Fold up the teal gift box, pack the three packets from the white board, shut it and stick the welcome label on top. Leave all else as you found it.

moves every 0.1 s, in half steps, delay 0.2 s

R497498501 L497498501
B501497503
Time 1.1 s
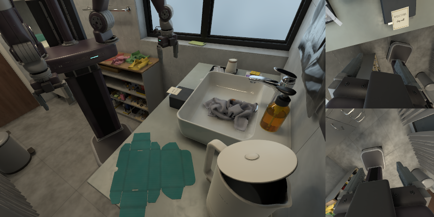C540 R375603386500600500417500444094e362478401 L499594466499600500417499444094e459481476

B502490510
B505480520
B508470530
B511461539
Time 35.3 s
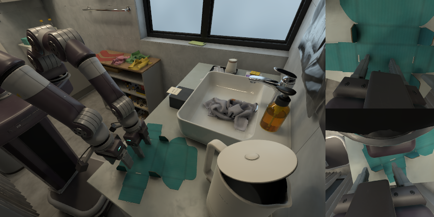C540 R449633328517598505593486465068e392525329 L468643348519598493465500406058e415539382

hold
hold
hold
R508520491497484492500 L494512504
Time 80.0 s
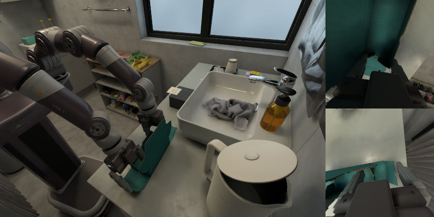C540 R467633314535592481453499412094e399529330 L480635359511599490410514542069e423540391

R507530514
R512506523
R515496526
R512498523
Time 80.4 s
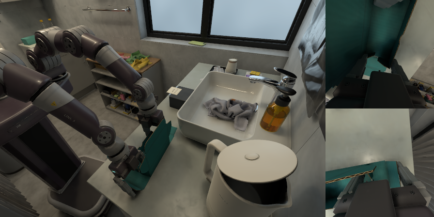C540 R468642316535592480453499412094e402536330 L480635359511599490410514542069e423540391

R508506512
R502512505
R499516502
R500516500
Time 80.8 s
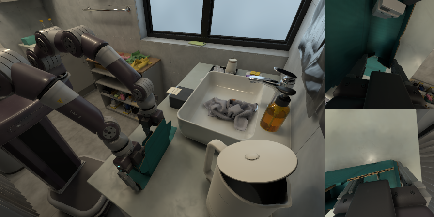C540 R470642319535591480453499412094e402538332 L480635359511599490410514542069e423540391

R500516500
hold
hold
R501516503500500500500
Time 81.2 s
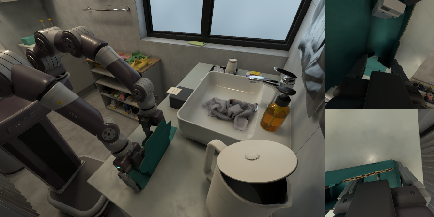C540 R470643320537591482453501412093e403539332 L480635359511599490410514542070e423540391

R503514503500500500495
R502512505494500504500
R501510503490500509500
R501506503485500509500
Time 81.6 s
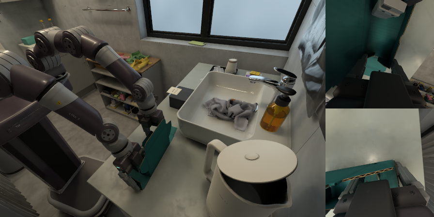C540 R471643320537591482453501412090e403539332 L480635359511599490410514542070e423540391

R501506503483500510497
R501504503482500512500
R501502503482500512496
R500502504480500511500
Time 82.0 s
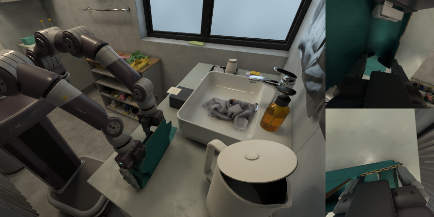C540 R471641320533591473453491412090e403540335 L481635359511599490410514542070e423540391

R502502505480500511496
R500504504486500507500
R501508503494498504500
R499510502
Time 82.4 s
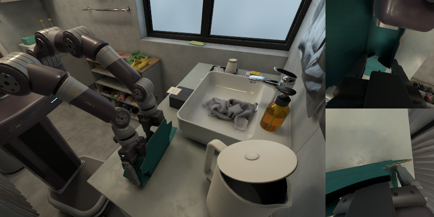C540 R471640321526589461454476415086e404543339 L481635359511599490410514542070e423540391

hold
hold
R500504504502498501500
R502496505505498498500
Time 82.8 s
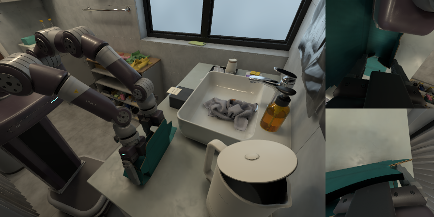C540 R471640321526588460454475415086e404543340 L481635359511599490410514542070e423540391

R502486510511498496500
R505476513517498492500
R507476514520498489500
R507476514525498487500
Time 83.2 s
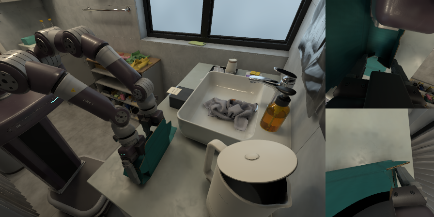C540 R472637322528590466454482413085e403539339 L480635359511599490410514542069e423540391

R507478514528500486500
R507478514526500485500
R506480511524500486500
R502484510520500489500
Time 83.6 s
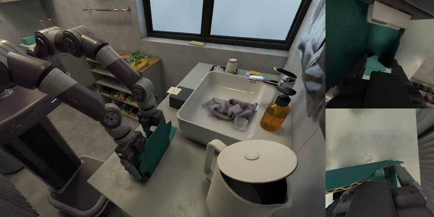C540 R473633324536591481454500411084e401534336 L480635359511599490410514542069e423540391

R498492495514500493500
R489498480
R481496468
R479490464
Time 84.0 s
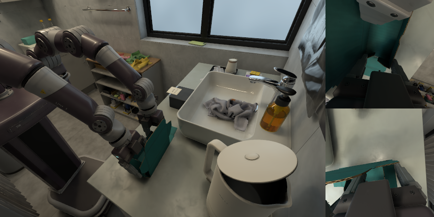C540 R473630325542590492454514412084e399530332 L481635359511599490410514542069e423540391

R481470468503500499500
R483452469507500499500
R476460455516498507500
R467484440525494518460
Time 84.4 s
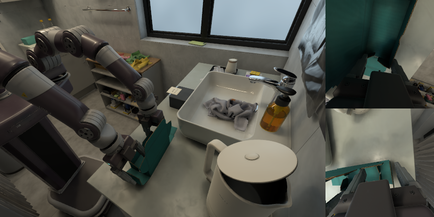C540 R469626318543590493454515412084e397525328 L481635359511599490410514542069e423540391

R469506441526492520460
R476520450523492521460
R484528467516490518465
R493532482507488514500
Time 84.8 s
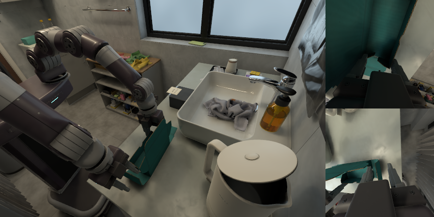C540 R464623306533594509455524414044e393523317 L481635359511599490410514542069e423540391

R497522492501492507500
hold
hold
R499498502500500500491
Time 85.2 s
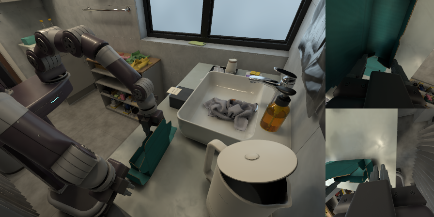C540 R462629302524596516459525412009e396531311 L481635359511599490410514542069e423540391

hold
hold
R500500500
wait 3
R505528509503500499500
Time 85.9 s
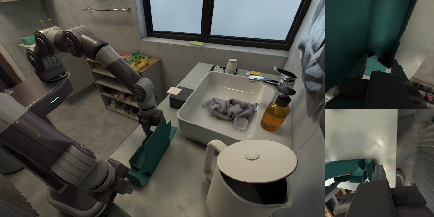C540 R462629302524596516459525412000e396531311 L481635359511599490410514542069e423540391

R511554516505500498500
R512560518
R511544520502500496500
R509524524496500485500
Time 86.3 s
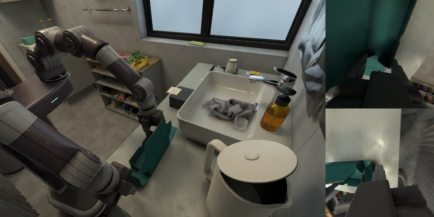C540 R463636304524595518459527413000e397536311 L481635359511599490410514542069e423540391

R507506525489500475500
R505488519488500473500
R505478518493498477500
R508474521499496478500
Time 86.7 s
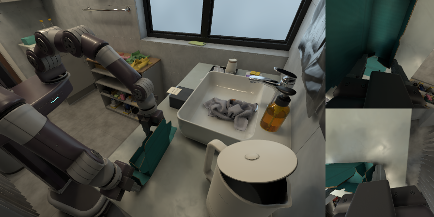C540 R465639309537592513463528412000e398535314 L481635359511599490410514542069e423540391

R509474524503494477500
R508476521508494482500
R511478516510494487515
R512482516508496492500
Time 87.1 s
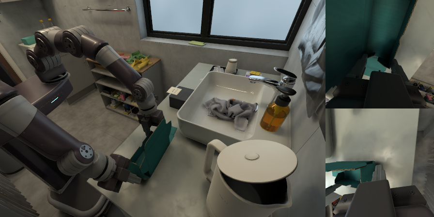C540 R467634313550585515470534411000e395531316 L481635359511599490410514542069e423540391

R513486519503498497516
R513490521499500502500
R512494523495502502505
R511500525491504505500
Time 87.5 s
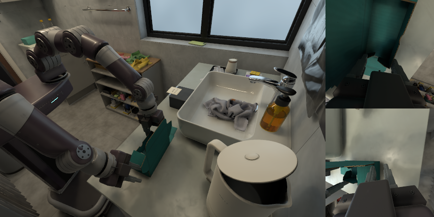C540 R469632316552583519472537412025e395531316 L481635359511599490410514541070e423540391

R512502527491504505500
R511504525494504504500
hold
hold
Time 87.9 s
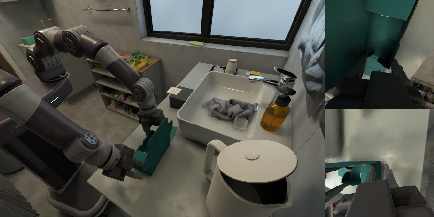C540 R470631318550586511468530410028e396529321 L481635360512599491410514541071e423540391

hold
hold
hold
hold
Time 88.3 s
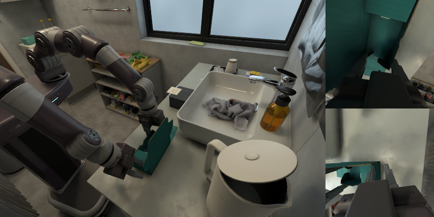C540 R470632319549586510468529410028e397529321 L481635360512599491410514541071e423540391

R507500505511494494500
R505498498517490490496
R504490495515492491500
R503486499
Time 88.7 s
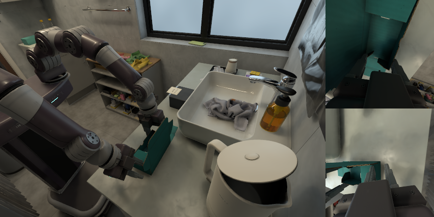C540 R470632319550585515470533411028e396530320 L481635360512599491410514541071e423540391

R503490508500500500500
R505498518497502503504
R506508520491504505500
R508512517489506506500
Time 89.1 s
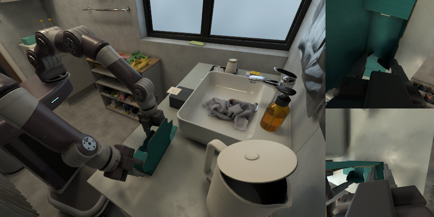C540 R472630319552583519473537411027e396530318 L481635359511599490410514541070e423540391

R504510511491504505500
hold
hold
R498500499500502500503
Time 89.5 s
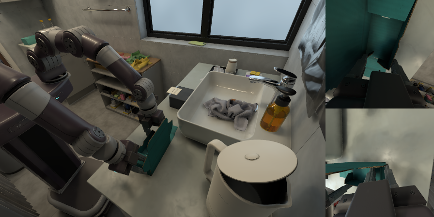C540 R473632322549586513469531410028e398530322 L481635359511599490410514541070e423540391

hold
R498498499
hold
hold
hold
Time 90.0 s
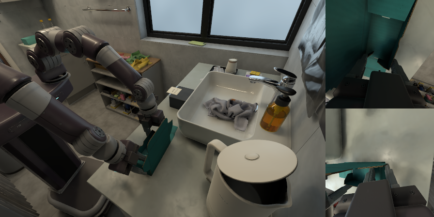C540 R473632322549586512469531410031e398530323 L481635359511599490410514541070e423540391

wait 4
R499500508494494499500
R499502517487486499496
R498498519476474500500
R496494514466464503500
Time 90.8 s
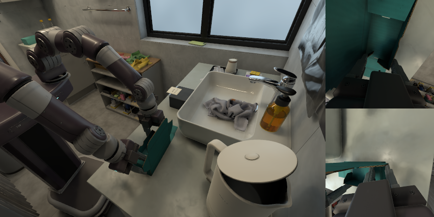C540 R473632323549586511471528409031e398530323 L481635359511599490410514541070e423540391

R495498511461458505500
R494506508459460508500
R496510509457458509500
R494514508450448515500
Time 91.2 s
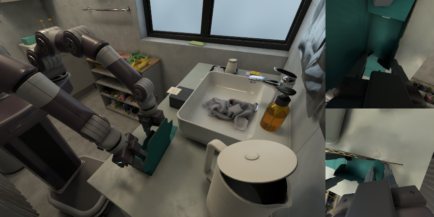C540 R473631326546589503496505400028e398529328 L481635359511599490410514541070e423540391

R492516509446442518503
R492514509449440521500
R490514507455444522500
R491512505464452521500
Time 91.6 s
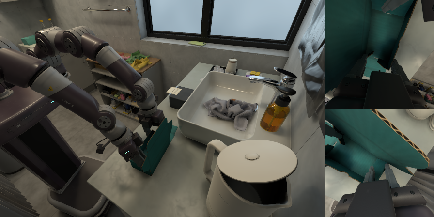C540 R471633327538591483538468413032e400531336 L481635359511599490410514541070e423540391

R490512502474460519500
R489512500485466515500
R489510500492474509500
R490510498497486507500
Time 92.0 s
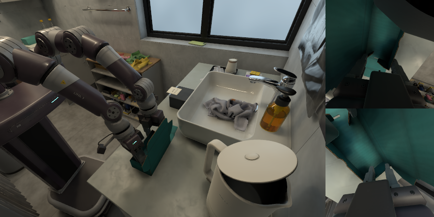C540 R471634327534590474563458435032e401533339 L481635359511599490410514541070e423540391

hold
hold
R491502496
R489496495
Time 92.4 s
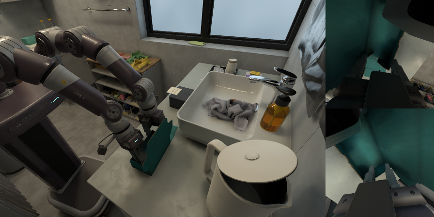C540 R471634328534590474570457442032e401533340 L481635359511599490410514541070e423540391

R490492493
hold
R492496494
L492512503502500505504
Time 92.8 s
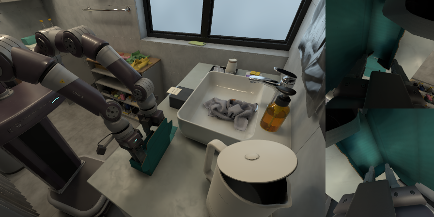C540 R470633328534591475570458442031e400532339 L481635359511599490410514542070e423540391

R493506495 L491504505
R493514495 L491496505
R495518498
R494518499 L495498502
